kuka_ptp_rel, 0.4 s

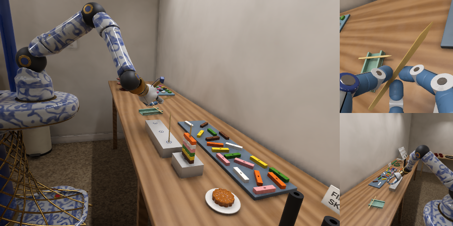R joints 13 49 -30 103 95 78 15, 599 -123 129, 63 60 -49, -5 -60 -80, 9, tips 0 -14 147, 11 6 146, -10 6 147. Torso joints 527. Base. Camera 323 -1039 383, 34 89 -31, 94 -33 7

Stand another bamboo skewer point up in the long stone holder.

PTP_REL {A1 7.93, A2 3.13, A3 1.50, A4 8.33, A5 22.79, A6 8.09, A7 -43.30}
GRIP(6.8)
SET_torso({t1 -1.4})
